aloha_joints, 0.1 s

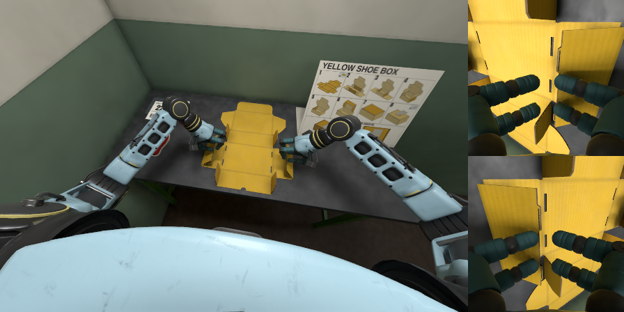R joints 38 49 -50 104 82 -73 -51, 450 -132 62, 0 51 -86, 0 86 51, 12, tips 18 -15 110, 19 14 109, -19 14 109, -19 -16 110. L joints 22 32 -25 103 66 -91 -56, 452 130 60, 0 -51 -86, 0 86 -51, 13, tips 19 16 111, 19 -14 109, -19 -14 109, -19 17 111. Torso joints 685. Base. Camera 120 11 588, 49 8 -87, 16 -99 0
[0.379, 0.567, -0.438, 1.800, 1.148, -1.584, -0.982, 0.12, 0.019, 0.016, 0.111, 0.019, -0.014, 0.109, -0.019, -0.014, 0.109, -0.019, 0.017, 0.111, 0.658, 0.858, -0.872, 1.810, 1.433, -1.274, -0.891, 0.11, 0.018, -0.015, 0.110, 0.019, 0.014, 0.109, -0.019, 0.014, 0.109, -0.019, -0.016, 0.110, 0.685, 0.000, 0.000, 0.000]

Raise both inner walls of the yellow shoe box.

[0.477, 0.564, -0.480, 1.857, 1.116, -1.704, -0.866, 0.22, 0.019, 0.024, 0.111, 0.019, -0.024, 0.111, -0.019, -0.024, 0.111, -0.019, 0.029, 0.112, 0.675, 0.932, -0.843, 1.984, 1.448, -1.340, -0.754, 0.10, 0.018, -0.014, 0.109, 0.019, 0.014, 0.109, -0.019, 0.014, 0.109, -0.019, -0.016, 0.110, 0.685, 0.000, 0.000, 0.000]
